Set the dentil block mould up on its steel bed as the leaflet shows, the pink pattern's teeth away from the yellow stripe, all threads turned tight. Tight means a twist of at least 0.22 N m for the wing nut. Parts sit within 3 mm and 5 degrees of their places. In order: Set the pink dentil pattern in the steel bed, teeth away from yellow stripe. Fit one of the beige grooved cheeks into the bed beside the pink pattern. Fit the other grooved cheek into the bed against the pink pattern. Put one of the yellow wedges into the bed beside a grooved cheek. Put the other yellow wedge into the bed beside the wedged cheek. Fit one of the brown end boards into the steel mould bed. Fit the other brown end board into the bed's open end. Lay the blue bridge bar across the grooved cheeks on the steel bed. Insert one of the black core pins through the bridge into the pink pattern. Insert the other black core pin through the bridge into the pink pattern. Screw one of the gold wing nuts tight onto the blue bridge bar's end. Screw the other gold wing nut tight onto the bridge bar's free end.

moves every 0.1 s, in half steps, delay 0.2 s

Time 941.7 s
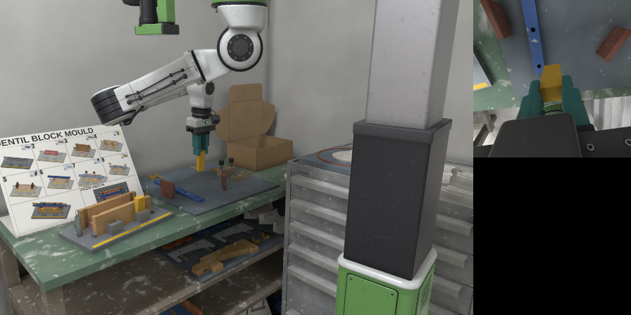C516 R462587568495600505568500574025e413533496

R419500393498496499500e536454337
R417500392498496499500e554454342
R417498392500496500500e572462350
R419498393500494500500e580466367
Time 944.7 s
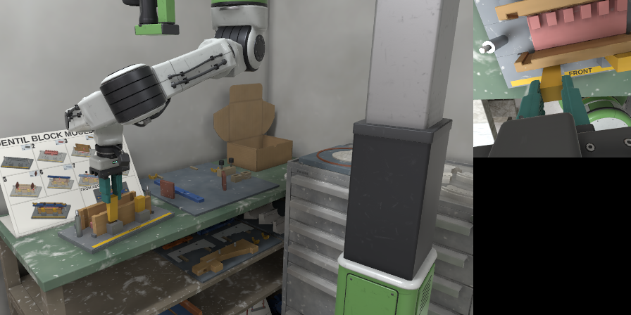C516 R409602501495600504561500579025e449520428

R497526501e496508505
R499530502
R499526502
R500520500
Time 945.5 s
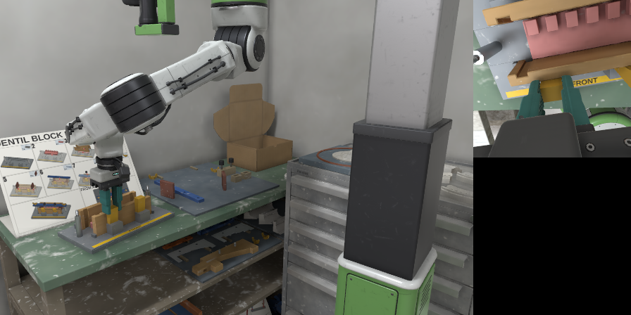C516 R409610501495600504561500579025e449524430

R501502498500500500515
hold
hold
hold
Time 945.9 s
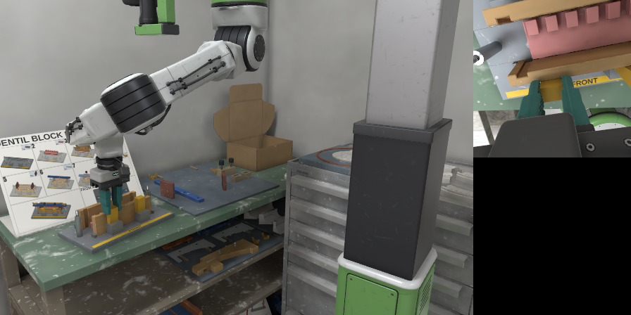C516 R409610501495600504561500579025e449524430

R500502500
hold
hold
hold
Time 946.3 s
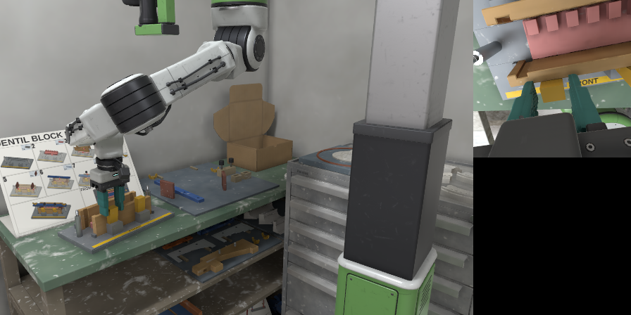C516 R409610501495600504561500579040e449524430

R505486504
R510462511498502499500
R529454533499508497500
R557466568497518497500
R580482595495524496500
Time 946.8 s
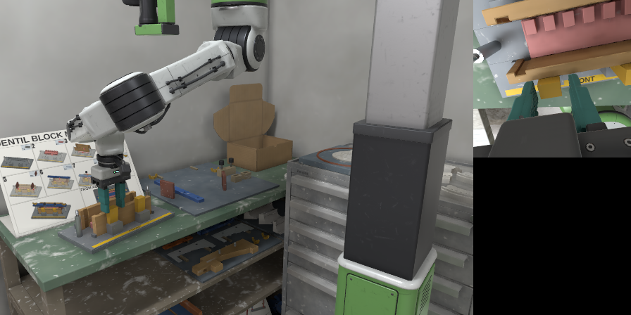C516 R410605503495600503562500579040e447522430

R589492604494526495500e426520572
R589498604494526495500e424530586
R589500604497526497500e430538596
R588500606501524498500e437544605
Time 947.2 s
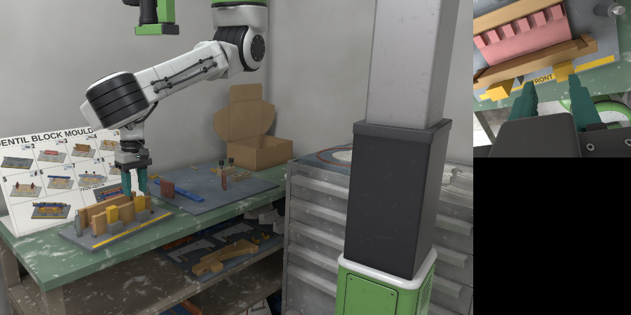C516 R427602522499600501574501567040e433526444

R587500603500524500500
R587500605500526500500
R588498606500526500500
R588498606500526500500
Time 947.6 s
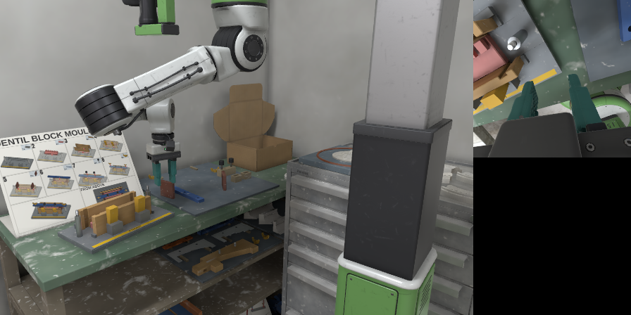C516 R445602544500600500585501553040e421536469

R587500603500526500500
R587500603501526498500e501532654
R587500605501526498500e512524654
R586502602502524501500e523518649
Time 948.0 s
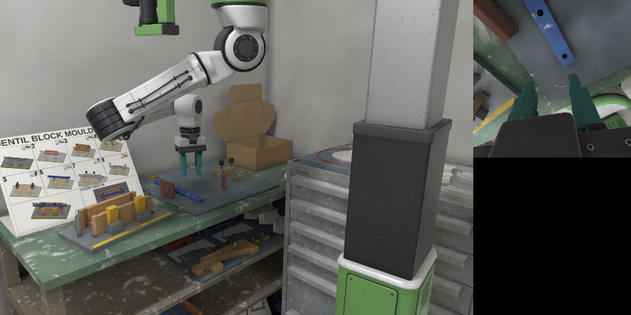C516 R463602566500600499593500536040e418544501

R582504596502524501500
R569510581502520501500
R550518560501514498500
R529516537501510498500
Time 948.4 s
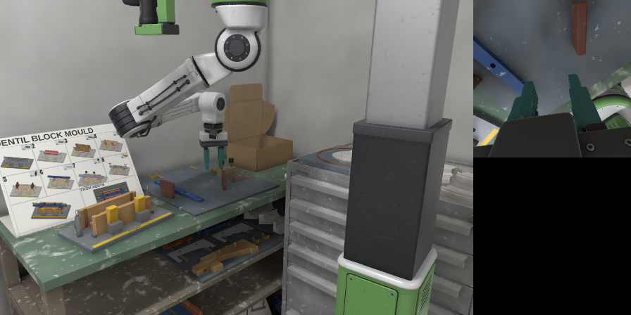C516 R481603587500600500598500519040e424548530

R511508518
hold
hold
hold
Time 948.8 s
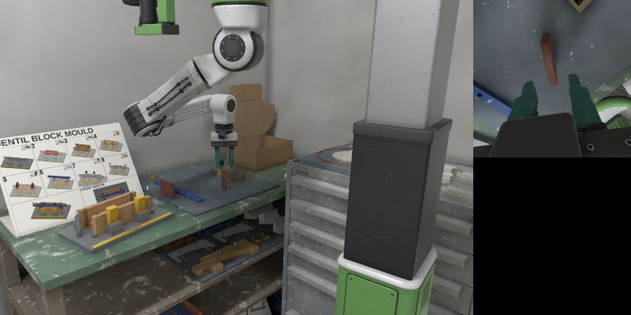C516 R486605593500600500599500513040e427549535

hold
hold
R499500497
hold
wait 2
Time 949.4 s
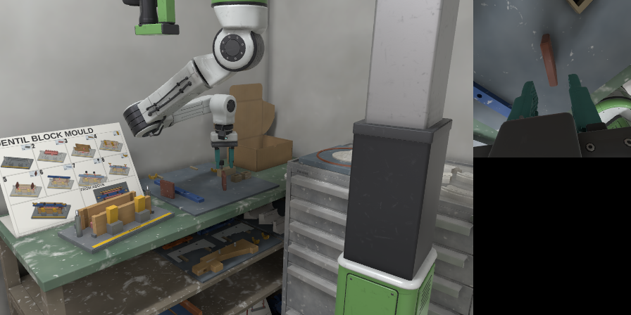C516 R486605593500600500599500513040e427549535

R499512513
R497528525
R497542521
R498546510e508510501
R498538504
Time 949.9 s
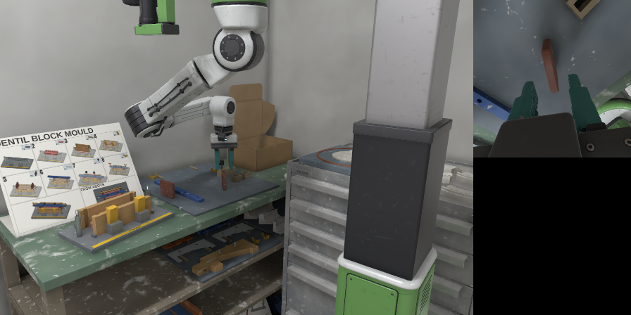C516 R486609596500600500599500513040e429551536

R499526502
R501512498
hold
hold
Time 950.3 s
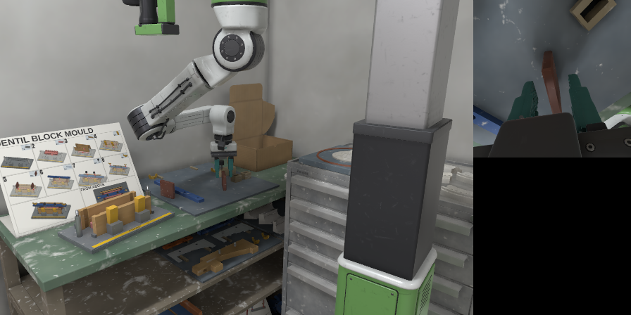C516 R486617597500600500599500513040e430552536

hold
R500500500502500501460
hold
hold
hold
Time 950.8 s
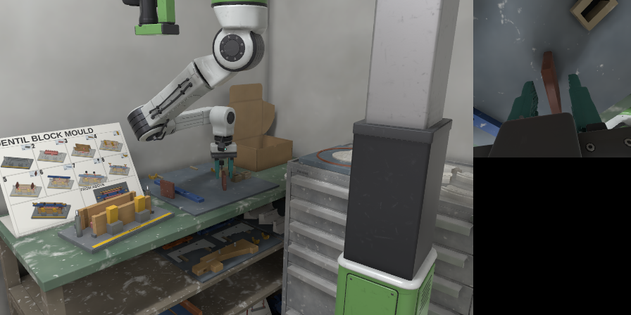C516 R486617597500600501599500513040e430552535

hold
hold
hold
hold
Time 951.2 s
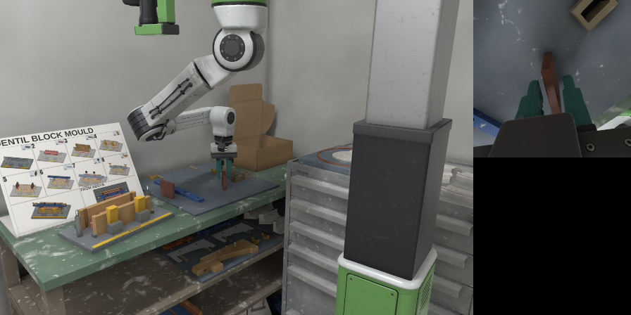C516 R486617597500600501599500513018e430552535

hold
hold
R500488500
R498468499500498500500
R488444488500492500500
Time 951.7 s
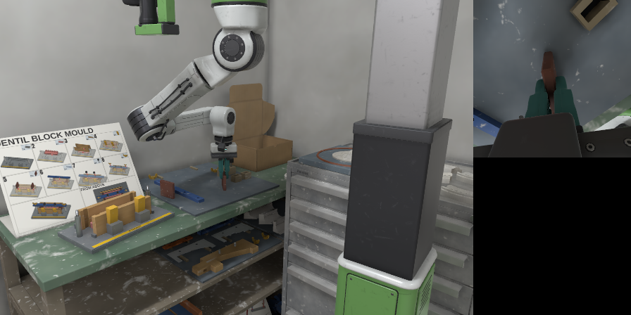C516 R486617597500600501599500513011e430552536

R469424471498486499500
R447422452498482499500
R428434435500476500500e454468418
R418450424499472502500
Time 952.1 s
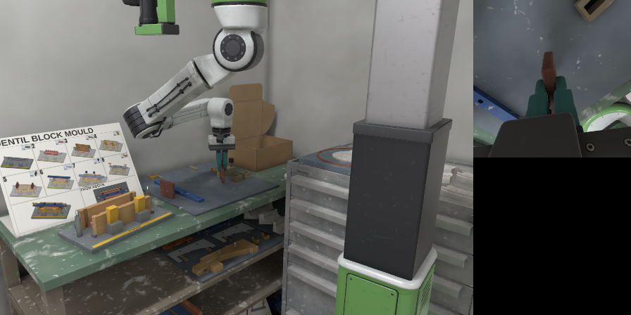C516 R481604593500600501598500520011e424548529

R412462419497470501500
R411472416498470499500
R409480415500470500500
R409486415500470500500e499474370
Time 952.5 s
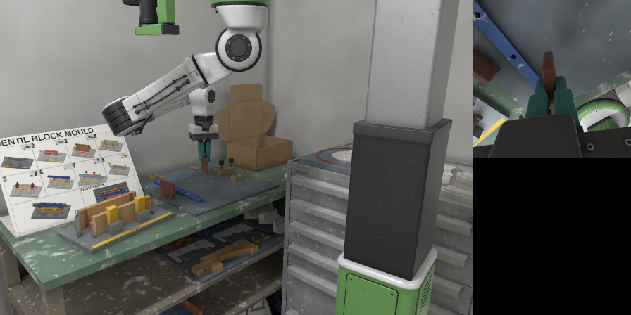C516 R464594577500600500592500539011e417543505

R409490415498470499500e507470374
R409492415498470499500e518472377
R409494415500470500500e528474383
R409496415499470502500
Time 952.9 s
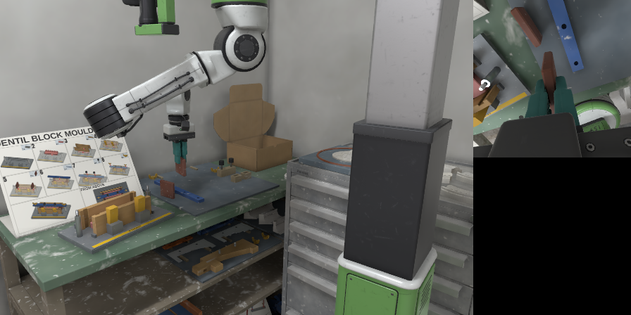C516 R445591559500600500581499558011e419538478

R411500416499470502500
R419508426500472500500
R434522442500478500500
R458532461500486500500
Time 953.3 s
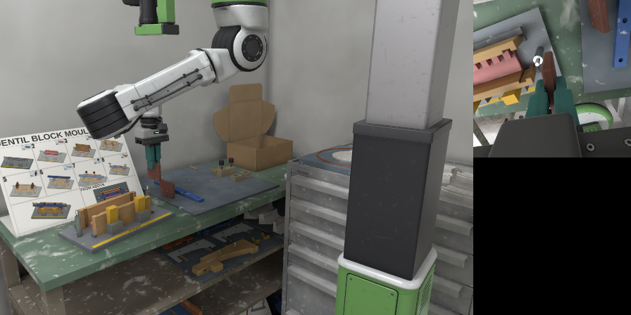C516 R426591542500600500567500574011e427534457

R483534484
R497526497
hold
R500502500
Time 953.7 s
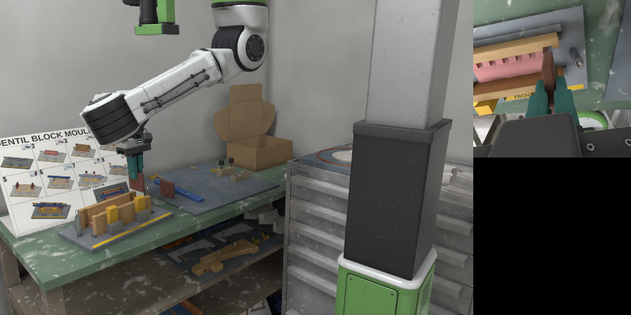C516 R419597535500600501560499580011e431536453

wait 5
R502498501
hold
hold
hold
R499504502499498502500
R499508502
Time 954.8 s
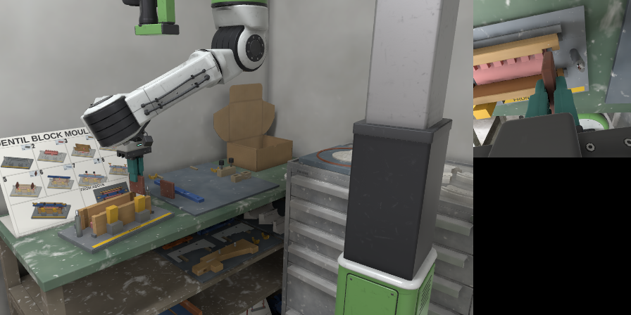C516 R419598535500600501560499580011e431536453

R500512500
R500514500
R500524500
R500534500e506512501
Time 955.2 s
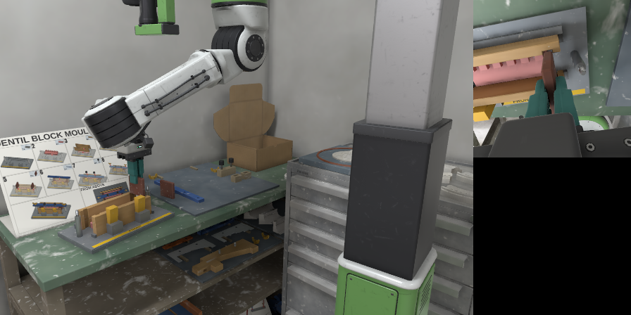C516 R419601535499600500560500580011e431538454

R501542498e508514501
R500542500e508516501
R500542500e510518502
R500538500e510518502
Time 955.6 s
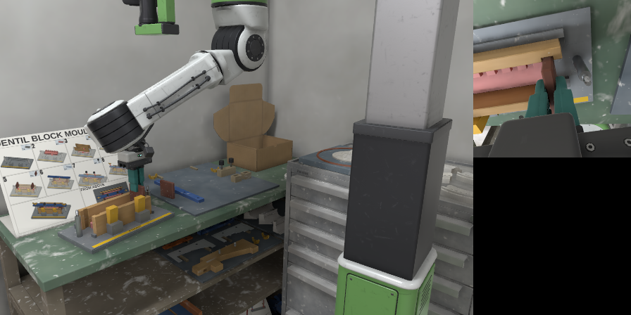C516 R419609535499600500560500580011e433541454

R501528498e506510501
R502514501
R500504500
hold
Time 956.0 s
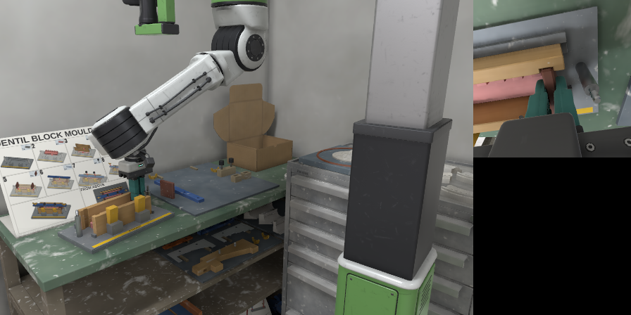C516 R419615535499600500560500580011e434543455

hold
R500500500500500500523
hold
hold
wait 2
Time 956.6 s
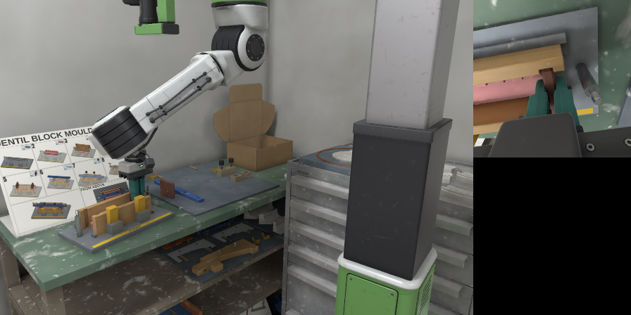C516 R418615535499600500560500580018e434543455

hold
hold
hold
R500484500
R500456500
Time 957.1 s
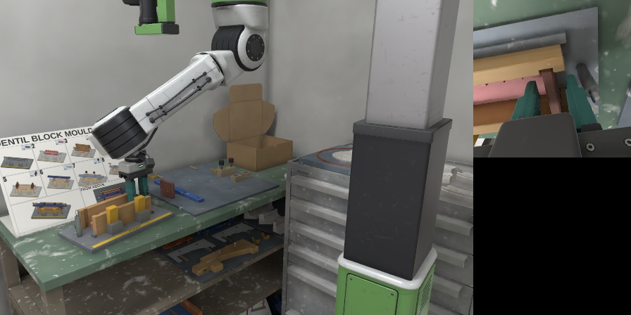C516 R418615535499600500560500580034e434543455

R511436518
R529430553500498500500
R547446585e453502575
R560470606e451516603
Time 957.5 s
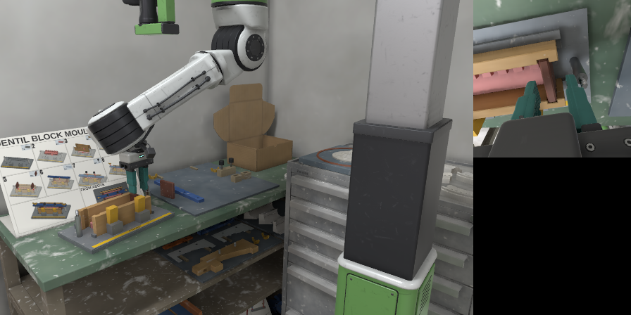C516 R421604540499600501559500581034e430540458

R562492611e461526616
R561506609499498497500e473530617
R550518588
R534528561500500500500
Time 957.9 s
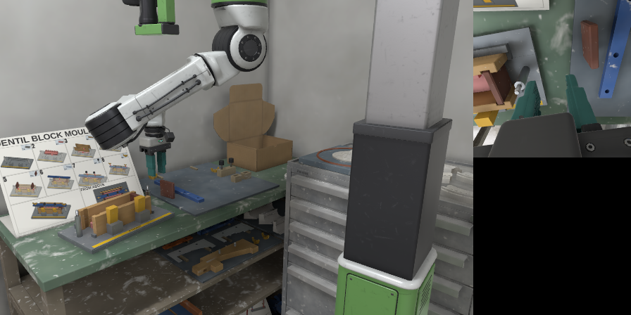C516 R433601562500600500559500581034e422545480

R518526532
R508514512
hold
R500500500
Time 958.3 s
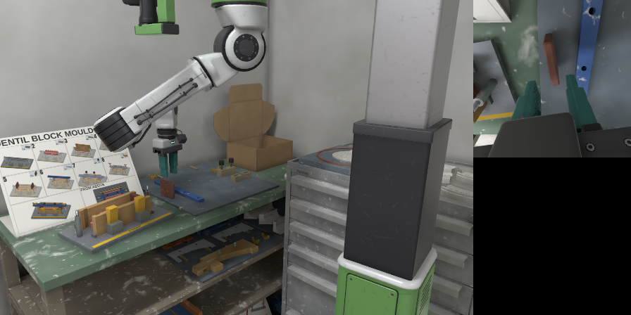C516 R438605571500600499558501581034e422549490

hold
R499502502
R490512507
R483526512
R486540511
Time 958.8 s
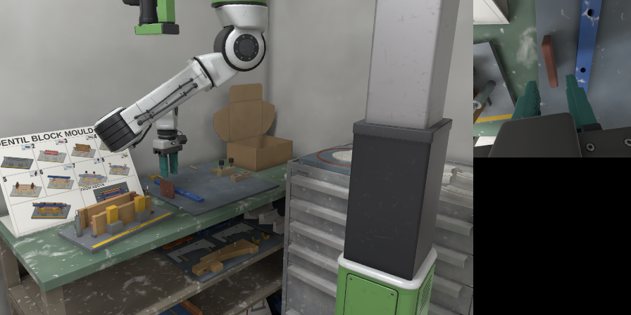C516 R438606572500600500559500581034e422549490

R495546506
R497538501
R500526500
R500512500
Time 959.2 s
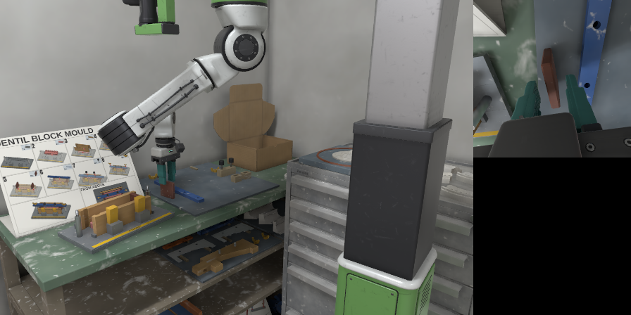C516 R436615573500600500559500581034e424552491

hold
hold
hold
hold
R500500500500500500466
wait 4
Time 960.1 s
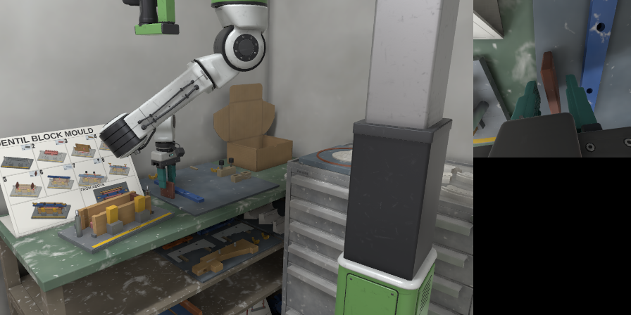C516 R436617573500600500559500581034e424553491

hold
hold
hold
hold
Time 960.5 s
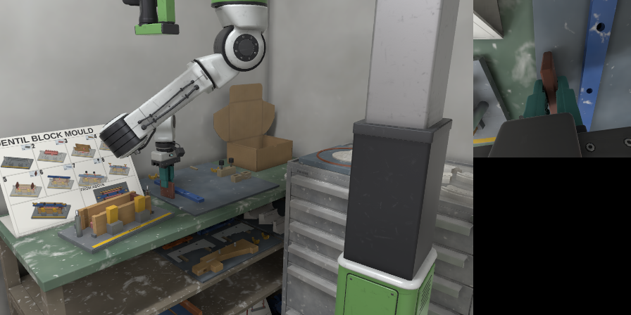C516 R436617573500600500559500581011e424553491

hold
R500486500
R500462500
R495432491e479470493
R488408477e474456480
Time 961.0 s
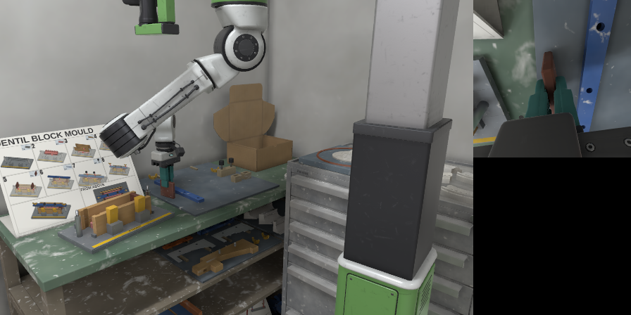C516 R436615573500600500559500581011e424552491

R471404452e479450453
R456418423500502500500e491452422
R442438399e506454395
R434456389e521458385
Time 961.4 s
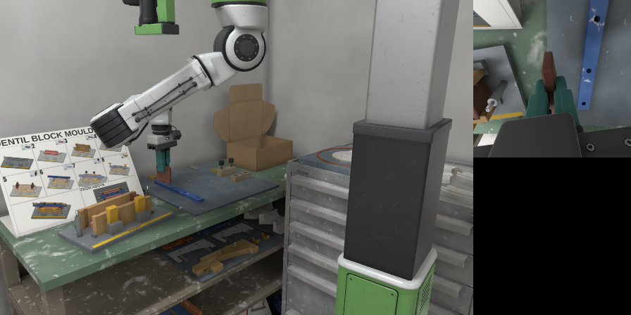C516 R431597566500600500559500581011e420542482

R431470385e534462386
R433482382e542464392
R431488381
R431492381500502500500
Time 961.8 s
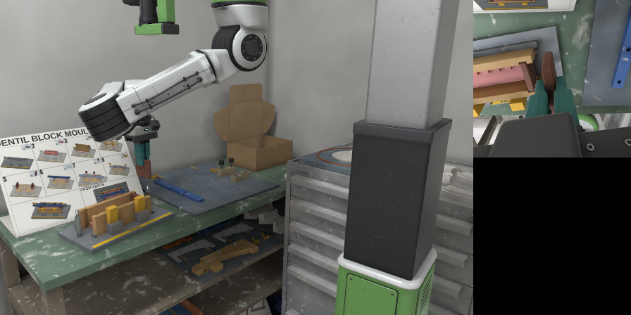C516 R418588543500600500559500581011e426534458

R430496383
R430504383e552474433
R438520393
R451540414
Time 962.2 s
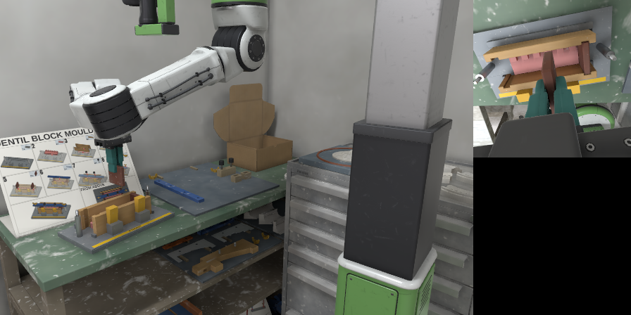C516 R403587518500600501560499580011e438529441

R469550447
R487546476
R496532494
hold
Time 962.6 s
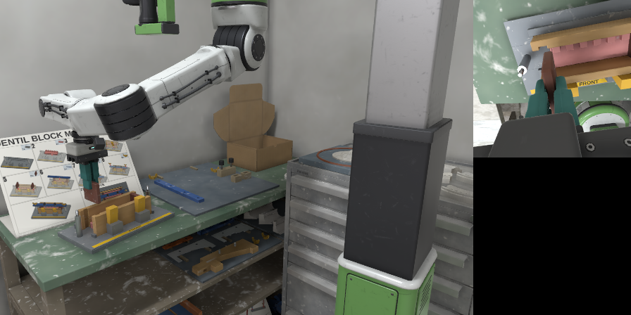C516 R394595503500600501560499580011e444531437

hold
hold
R500504500
R500508500
